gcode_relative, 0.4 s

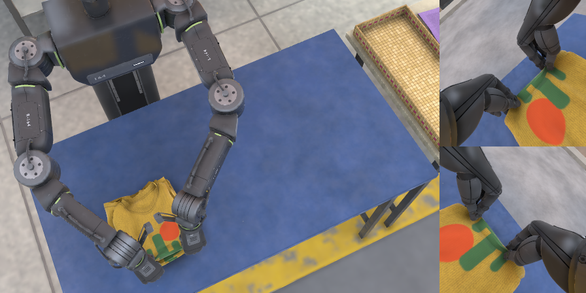R 633 -112 867, -41 2 -91, 86 33 -38, 1, tips 14 30 105, 17 45 106, 3 42 106, -11 40 103, -24 41 92. L 611 -12 869, -38 -11 -92, -92 9 38, 0, tips 11 -43 103, 17 -40 105, 1 -46 108, -11 -40 103, -24 -41 92. Base. Camera 1029 -21 2268, -42 14 -90, 39 92 -4

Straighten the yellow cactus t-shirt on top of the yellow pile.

T1 G91 G1 X4.3 Y1.5 Z-0.2 A0.0 B0.0 C0.0 S38.6
T1 M100 (thumb) -4.0 -46.4 14.4
T1 M100 (index) 1.7 35.6 5.6
T1 M100 (middle) 0.2 25.7 2.9
T1 M100 (ring) 1.1 15.0 -1.2
T1 M100 (little) 1.6 17.5 -0.8
T2 G91 G1 X5.3 Y-0.3 Z0.2 A0.0 B0.0 C0.0 S36.9
T2 M100 (thumb) -2.3 51.3 13.1
T2 M100 (index) 1.8 -32.2 5.0
T2 M100 (middle) -0.5 -27.1 3.4
T2 M100 (ring) 1.6 -15.0 -1.6
T2 M100 (little) 2.2 -16.6 -1.1
